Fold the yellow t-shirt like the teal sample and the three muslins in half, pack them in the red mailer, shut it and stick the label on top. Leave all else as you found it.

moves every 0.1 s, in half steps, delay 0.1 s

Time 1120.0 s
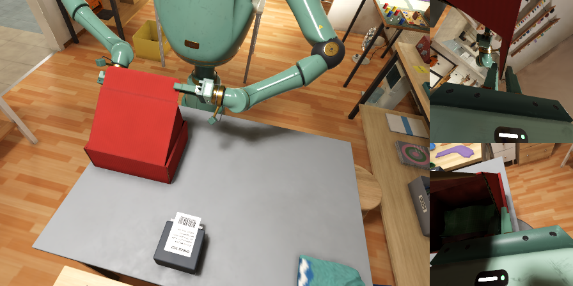C552 R414662410483559421403502523003e374592490 L478630408402500521487419442019e592595411

hold
L500502500500500500496
hold
L500502500500500500497
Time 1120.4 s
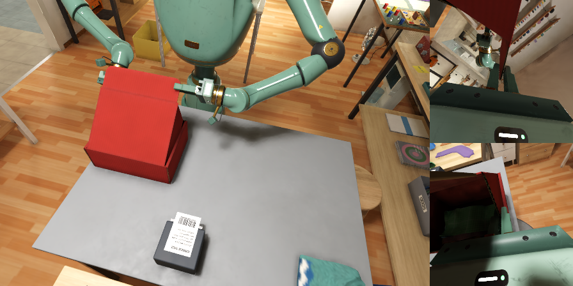C552 R414662410483559421403502523003e374592490 L478630408402500521487419442011e592595411

hold
L500502500500500500497
hold
hold
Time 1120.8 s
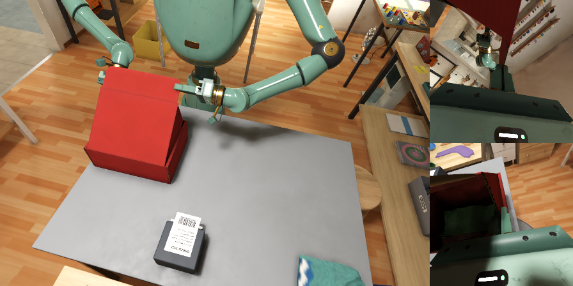C552 R414662410483559421403502523003e374592490 L478630408402500522487419442002e592595411

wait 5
R500504500500500500510
R500504500500500500506
hold
hold
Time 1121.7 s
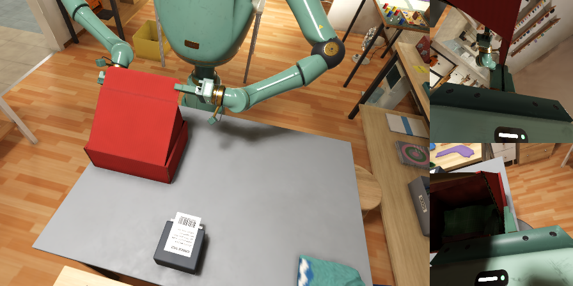C552 R414662410483559421403502523013e374592490 L478630408402500522487419442002e592595411

hold
hold
hold
hold
R500502500500500500509
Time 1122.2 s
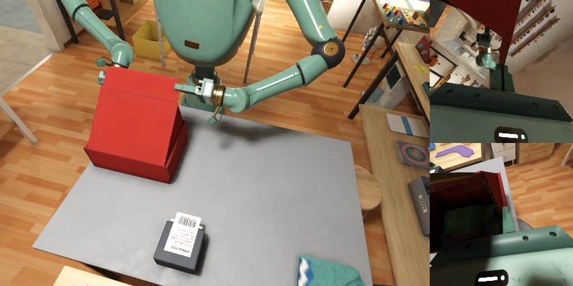C552 R414662410483559421403502523008e374592490 L478630408402500522487419442002e592595411

hold
hold
hold
R501496508
R504484524
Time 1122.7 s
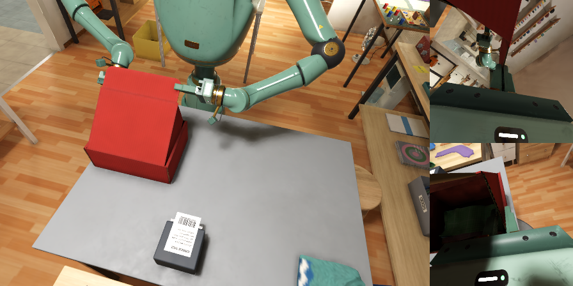C552 R414662410483559421403502523017e374592490 L478630408402500522487419442002e592595411

R506476534
R508474535
R496480530498496499500
R475492521498490496500
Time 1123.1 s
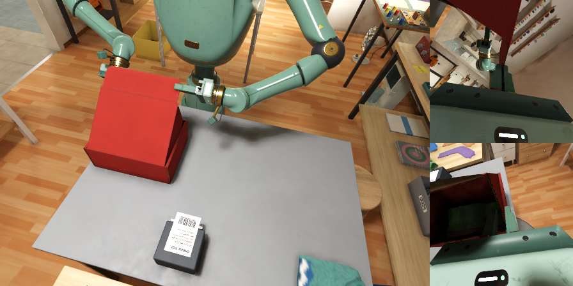C552 R416656417483559421403502522017e371589496 L478630408402500522487419442002e592595411

R457500514496486492500
R453500513498484490500
R455498514498482490500e477448543
R455500514498482490500
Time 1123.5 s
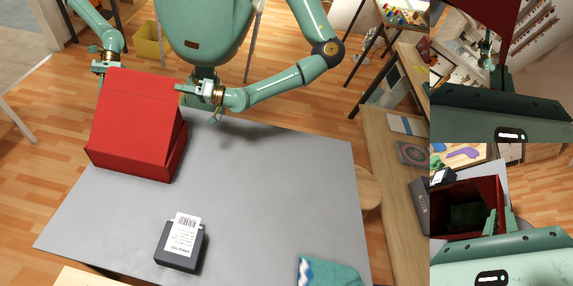C552 R407655420495558419401508512017e366580505 L478630408402500522487419442002e592595411

R464502512499488494500
R482502506500494497500
hold
R500502500
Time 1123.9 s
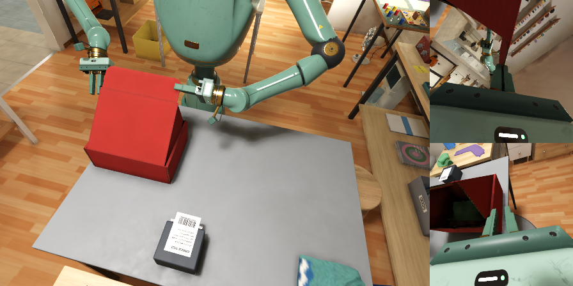C552 R401655422503557418401512504017e365576509 L478630408402500522487419442002e592595411

hold
R497496500504502501503 L502506501493500502497
R493482502510502500500 L502510504481500505500
R489472504516502500500 L501514506472500506500
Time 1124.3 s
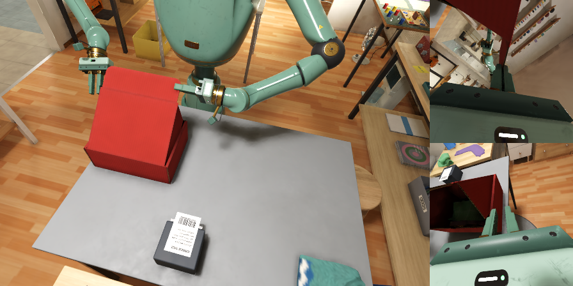C552 R400654422503559419401512505020e365574510 L478631409402500522488417446002e592596411

R489468504517504501500 L502514504471500507504
R492468501517504501505 L502514504471500507500
R493468499517502501500 L502514504468500507500
R497464497517502501503 L502516504468500507500
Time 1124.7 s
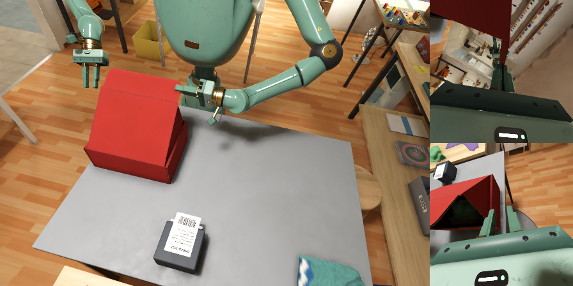C552 R398646423501568427401510509025e363567511 L478633410402500522492407464002e592598413

R501462498517504498500 L502518504467498509500
R505464497517504498503e496466489 L501520506465498508500
R509464492517504501500 L500520503465498508504
R515464489517502501500 L502520501465500508500
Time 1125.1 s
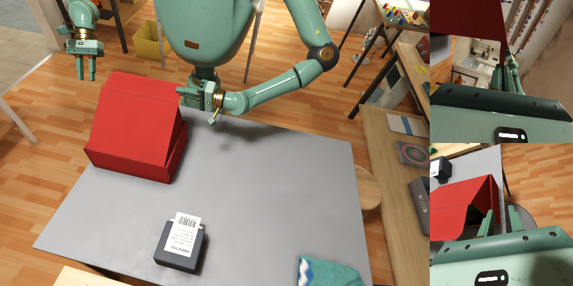C552 R398637422499577436401509512031e362561509 L478637411402500522497401488003e591601416

R517468488518502500500 L500520503466500506500
R523472485517504498505 L499520502466498506500
R530478483516504500500 L500520500465498508500
R534484481517502501503 L501520498465500508500
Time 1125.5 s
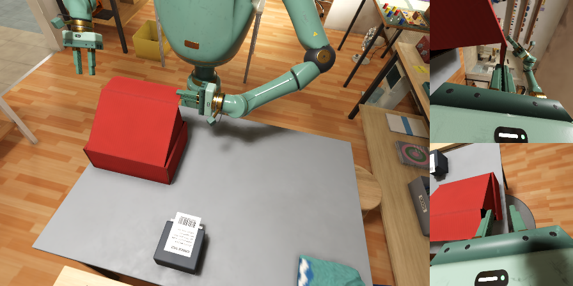C552 R403630419498584446402508515036e363557500 L478641412402500522502401512003e590605418

R536488481517502501500 L501520498466500506500
R531492484513502500500 L500516500475498505500
R516496493507502501500 L500510500486498504500
L500504500
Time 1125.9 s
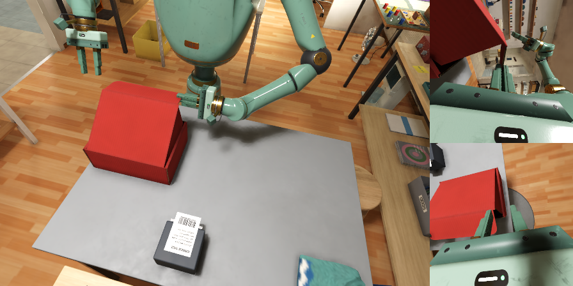C552 R409627415497589455402505517039e365554489 L478644411402500522507405531003e589607420

hold
hold
hold
R500504500
hold
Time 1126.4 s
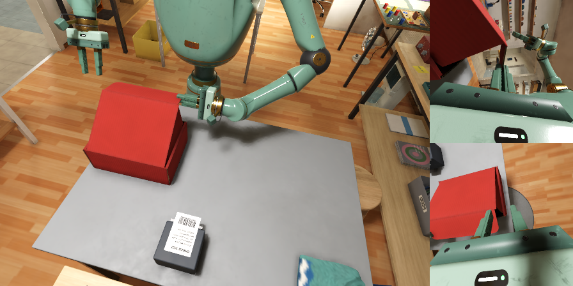C552 R409627416497590456402505518039e365554489 L478644411402500522507405532003e589607420

R500504500
hold
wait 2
R518502491506502499503 L500508500485500503500
R537502484513502500506 L500516497472500506500
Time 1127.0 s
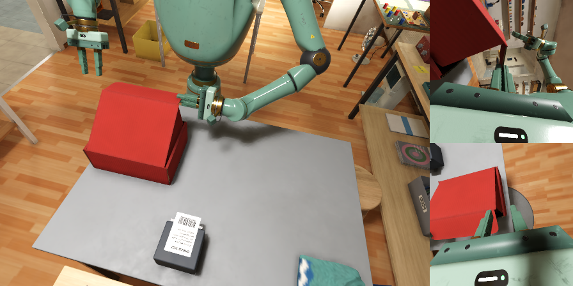C552 R409628415497590457402505518039e365554487 L478644411402500522507406533003e589607420

R546504478516502500500 L499520494465500508500
R546506478517504501503 L499520494465500508500
R545508480518504500500e534476430 L498518496466498506500
R545512483517502498503 L499516494466498506500
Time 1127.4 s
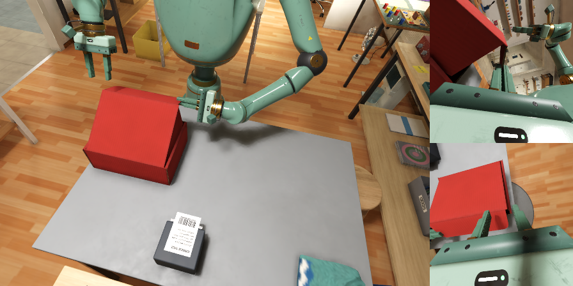C552 R419628411495595468402502521048e372550471 L478647410402500522512417554003e588610422

R543516486516502500500 L498518493465500508500
R541518485514502501500 L499518492465500508500
R540520486510502500500 L498516493468500507500
R539520488 L499514492468498507500
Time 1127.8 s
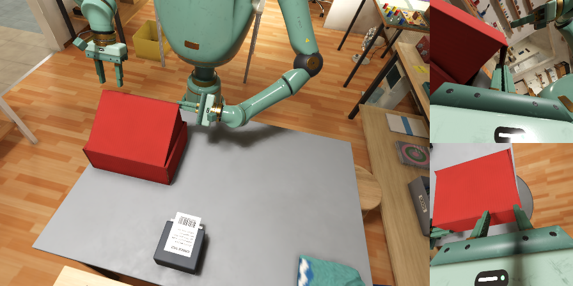C552 R428632407495598479403500523051e380550459 L478651409402500522516433572003e585613423

R540522489 L499514492465498508500
R540524489 L498514490465500508500
R539524488 L498512490466500506500
R536524491 L498512490469498506500
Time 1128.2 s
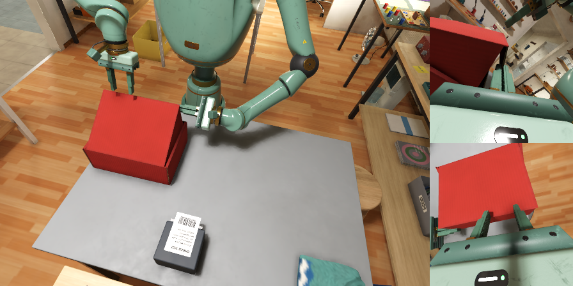C552 R436636404495598480403499523051e386553452 L477653407402500522519453586002e583615424

R522516495 L499508494481500505500
L500504497
L500502500497500500500
hold
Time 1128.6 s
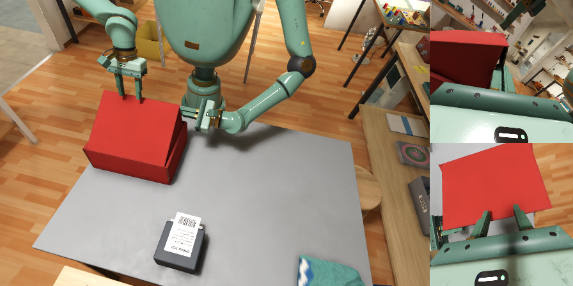C552 R440639403495598480403499523051e388555450 L477654406402500522520463591002e582615424

hold
hold
R500510503 L499510502492500501500
R501520506 L500518503485500503500
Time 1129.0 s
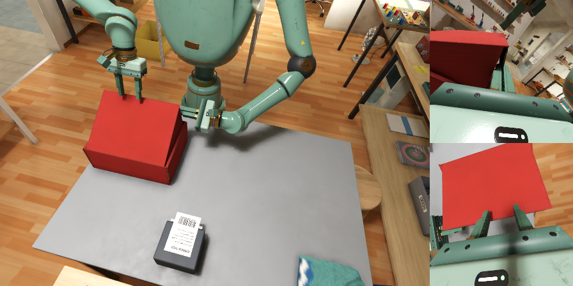C552 R440639404495598480403500523051e388555450 L477654406402501522520465592002e582615425

R502526507 L500522503482500503500
R502528507 L500522503482500503500
R501528508 L499522502483500504500
R501526508 L499522502483500504500
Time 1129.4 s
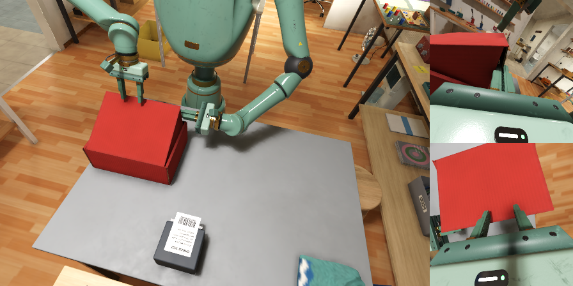C552 R441645405495598480403499523051e388559450 L477659406402500521521477595002e580618426

R502522507 L499518502486500504500
R502518504 L502514501490500502500
R500510503 L500508500493500502500
hold
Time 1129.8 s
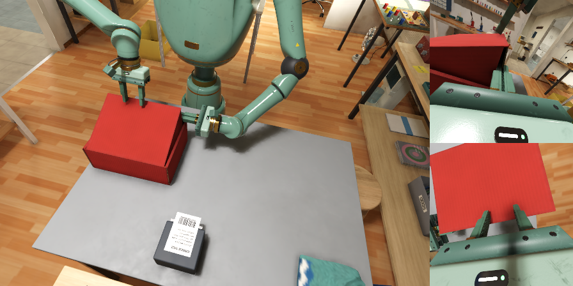C552 R441648406495598480403499523051e389561450 L477661406402500521521484596002e578619427

hold
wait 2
R502506504 L500508500494500501500
R502512507 L500512500492500501500
R501514506 L499514502492500501500
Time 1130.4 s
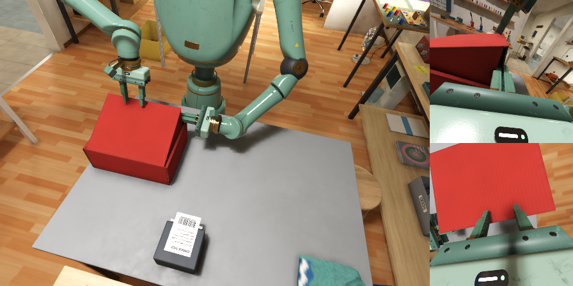C552 R441649407495598480403500523051e389562450 L477662406402500522521487597002e577619427

R502516504 L499512502492500501500
R502516504 L500514503
R501516506 L502516501494500501500
R499518504 L502516501493500502500
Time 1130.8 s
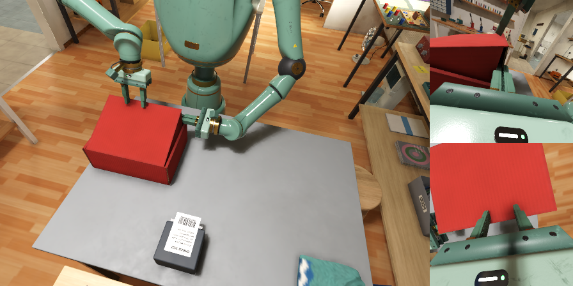C552 R441652407495598480403500523051e389564450 L477665407402500522521491597002e576620428

R500518503 L502514501
R500512503
L500502500497500500500
hold
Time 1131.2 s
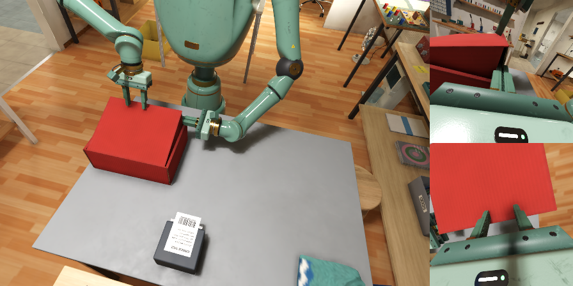C552 R441653408495598480403500523051e389565450 L477666407402500521521493597002e575621429

hold
hold
L500500500497500500510
L500500503
hold
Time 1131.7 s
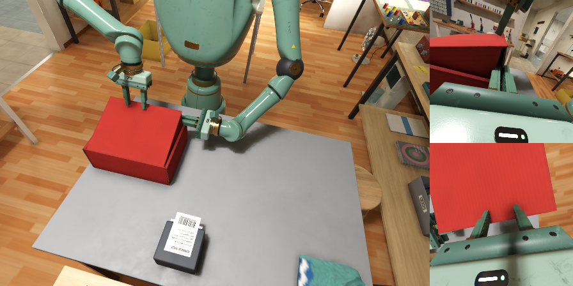C552 R441654408495598480403500523051e389565450 L477666407402500521521494598012e575621429

L502504504
L502504504
L503502503
L514502499
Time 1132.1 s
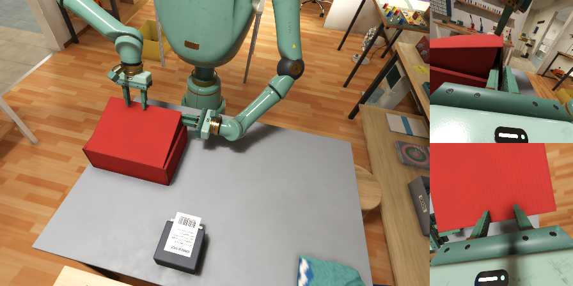C552 R441654408495598480403500523051e389565450 L478666408402501521521494598012e576621429

L528502494
L534502494
L536502494500500500504
L538500492
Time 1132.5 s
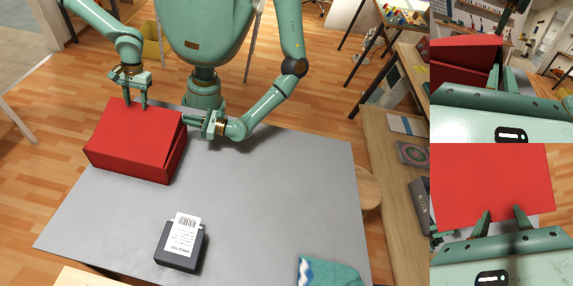C552 R441654408495598480403500523051e389565450 L484666406402501521521494598016e580619429

L542500490500500500504
L544498490
L542498490
L525500492
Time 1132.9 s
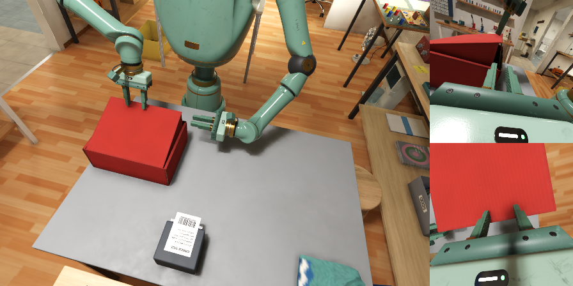C552 R441654408495598480403500523051e389565450 L493665404402501521521494598020e586616429

L508502496
hold
hold
R503508503
R505514504
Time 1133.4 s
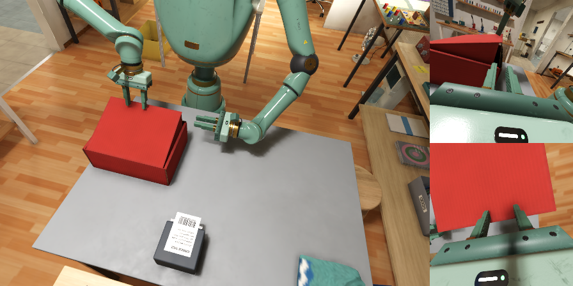C552 R441654408495598480403500523050e389565450 L495665404402501521521494598020e586616429

R506520505
R505522507
R504522508
R502522507
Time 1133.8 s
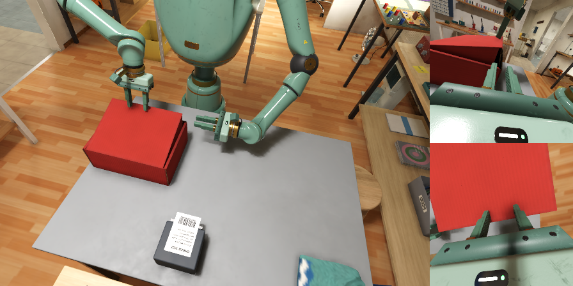C552 R442657409495598480403500523051e390568450 L494665404402501521521494598020e586616429

R502522507
R502522507
R501522506
R501522506
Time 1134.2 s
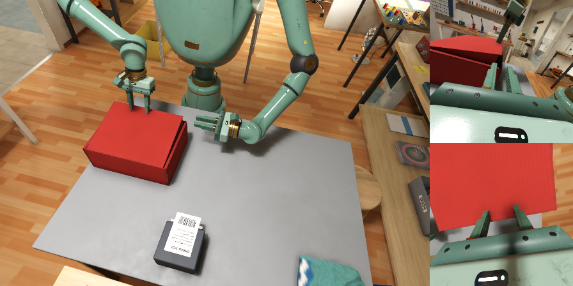C552 R443661410495598480403500523051e391571450 L494665404402501521521494598020e586616429

R501520506
R499516504
R500510503
hold
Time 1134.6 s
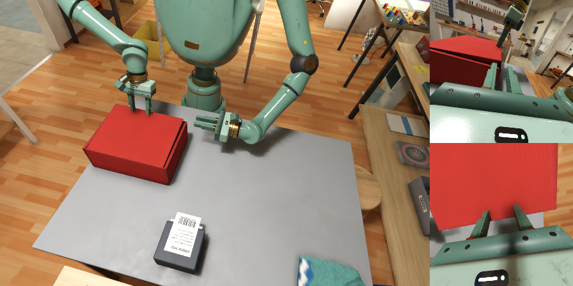C552 R443665411495598480403500523051e391573450 L494665404402501521521494598020e586616429

hold
R499508502
R500512503
R500514503
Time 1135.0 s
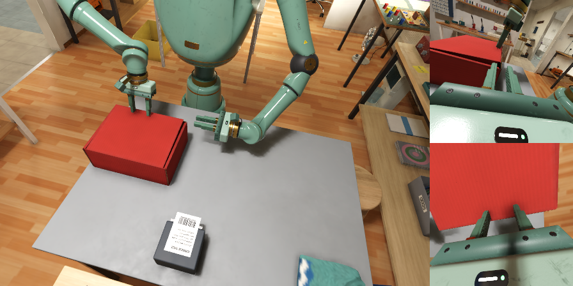C552 R443666411495598480403500523051e391574450 L494665404402501521521494598020e586616429

R500512500
R500512500
R500512500
hold
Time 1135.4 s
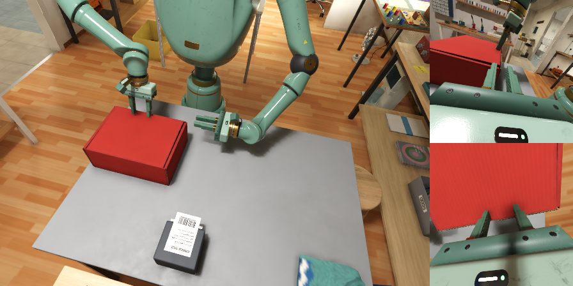C552 R443668411495598480403500523051e392576450 L494665404402501521521494598020e586616429

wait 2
R500506500
R500508500
R500508500
hold
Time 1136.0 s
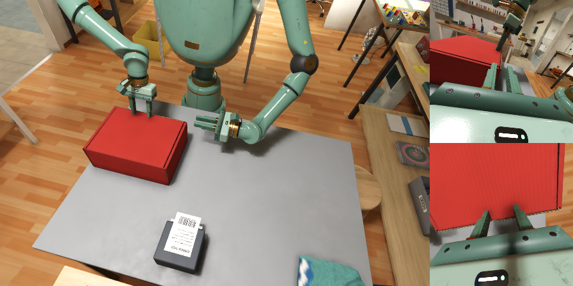C552 R443669411495598480403500523051e392576450 L494665404402501521521494598020e586616429

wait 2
R500506500
R500508500
R500508500
hold
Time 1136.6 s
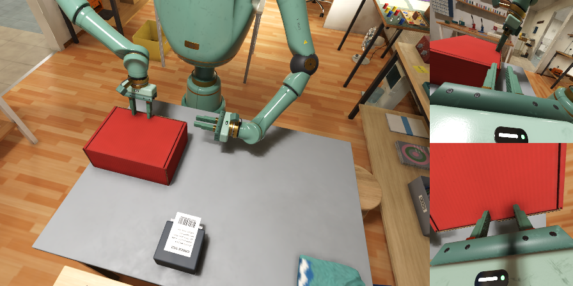C552 R443669411495598480403500523051e392577450 L494665404402501521521494598020e586616429

hold
R500506500
R500508500
hold
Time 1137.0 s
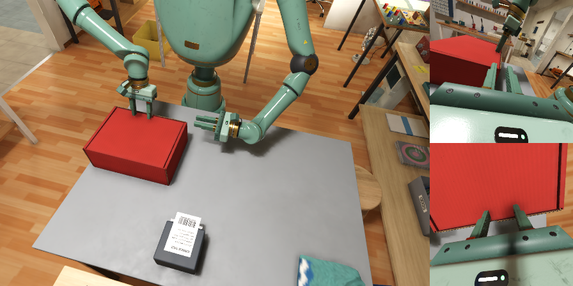C552 R443670411495598480403500523051e392577450 L494665404402501521521494598020e586616429

hold
hold
R500502500e498486499
R500492500
R499480502
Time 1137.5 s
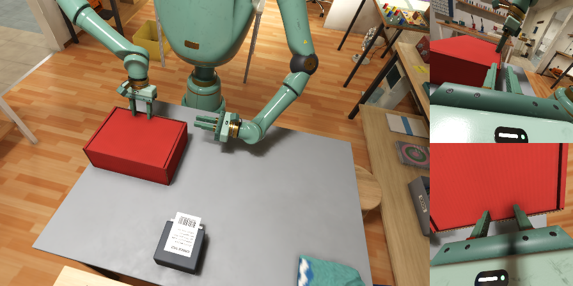C552 R443669411495598480403500523051e393576450 L494664404402501521521494598020e585616429

R493470502
R486464501
R483462502
R485466503
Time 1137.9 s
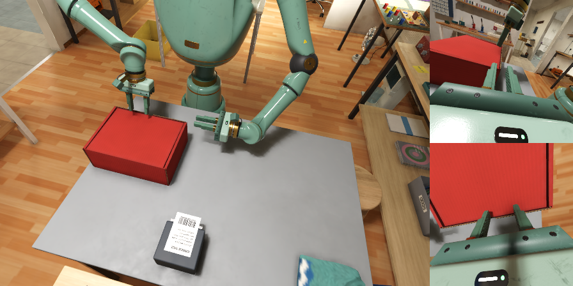C552 R440662412495598479403500523051e389571452 L494665404402501521521494598020e585616429

R490480502
hold
hold
R500502500
hold
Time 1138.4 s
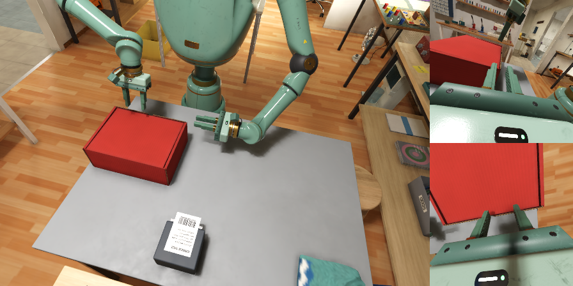C552 R439659412495598480403500523051e387568452 L494665404402501521521494598020e585616429

hold
R500500500
Re496492499 L500502500e510502500
Re494494498 Le517506498
Re491500498 Le523510498
R500500500e490502500 Le528512497
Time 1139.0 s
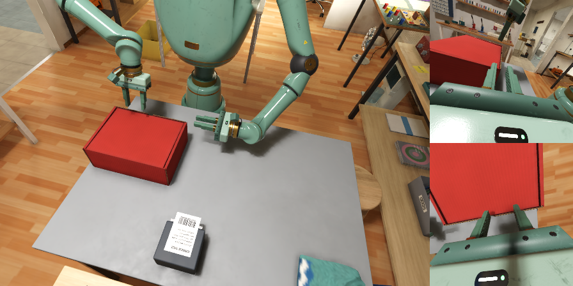C552 R439659412495598480403500523051e387569452 L494665404402501521521494598020e587617429

Re488502498 L503500500e531516494
Re488504498 Le534516494
Re488506498 Le531518494
Re490506497 Le526518493
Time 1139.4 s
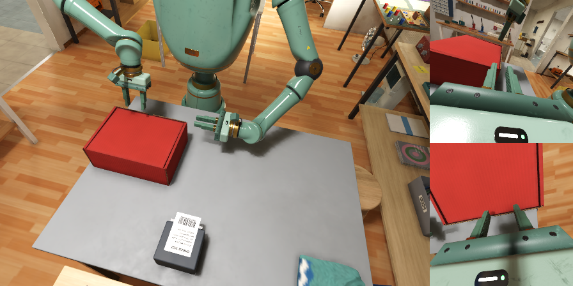C552 R439658412495598480403500523051e385572452 L495664404402501521521494598020e593622428

Re490504497 Le525518492
R499504502500500500500e491506498 Le525518492
R500504503e491506498 L500504500e522516492
Re494504498 Le518512494
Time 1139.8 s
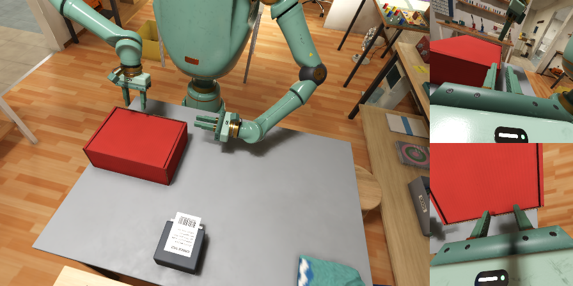C552 R439659412495598479403500523051e383574451 L495665404402501521521494598020e598626427

Re496502499 Le512510495
R500504500 L502504501
Re498496499 Le505502497
hold
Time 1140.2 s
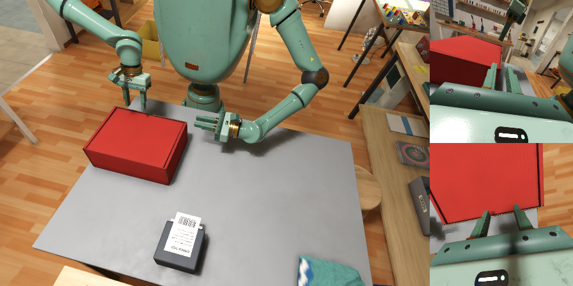C552 R439659412495598480403500523051e382575451 L495665404402501521521494598020e600628426

hold
L500502500
hold
L500502500500500500506
L502502491495496496500
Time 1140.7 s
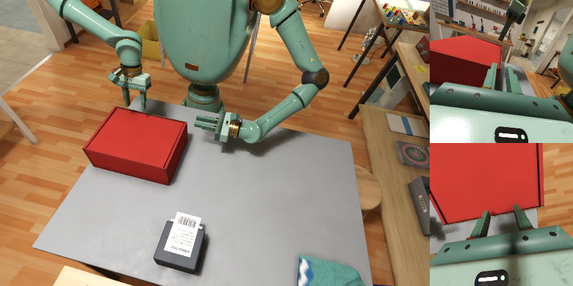C552 R439659412495598480403500523051e382575451 L495665404402501521521494598020e600628426

L503504477485490490500
L507504467477484484500
L506502464477482481500
L508504462477482481500
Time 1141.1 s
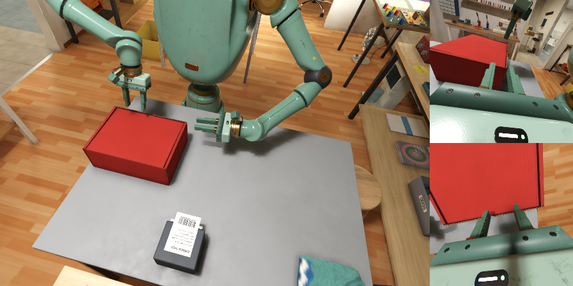C552 R439659412495598480403500523051e382575451 L495665398401511512513504599026e603624426

L506504461477484481500
L506504461478484482500
L506504461477482484500
L506506461476482483500
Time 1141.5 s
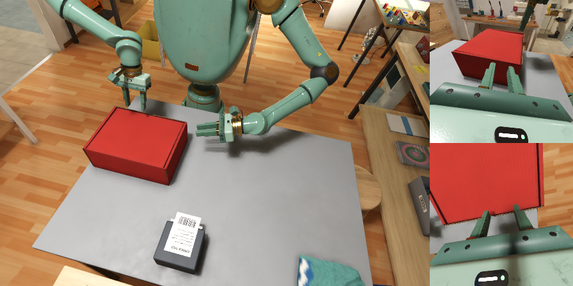C552 R439659412495598480403500523051e382575451 L497665390403525497502520598026e606620424

L506506458477482481500
L504506457478482482500
L504506457478482482500
L506508455477482481500
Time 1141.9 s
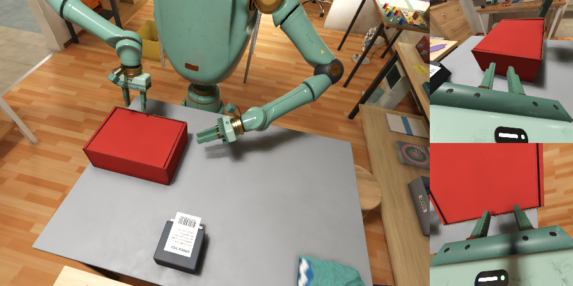C552 R439659412495598480403500523051e382575451 L497666381409536479493537593026e606616420

L504508454476482483500
L505510453477484484500
L505512453478484482500
L505512450477482481500
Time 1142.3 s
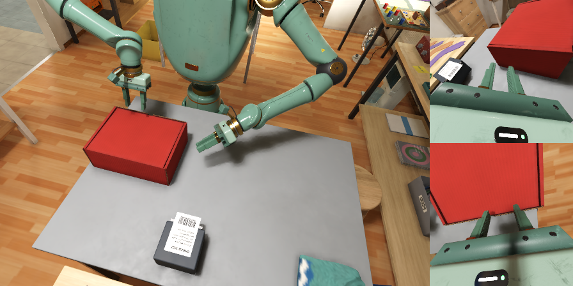C552 R439659412495598480403500523051e382575451 L498667370418542461488554583026e602611412

L503512449477482481500
L501512452477482481500
L501512452477482481500
L502512453478482482500e469502477
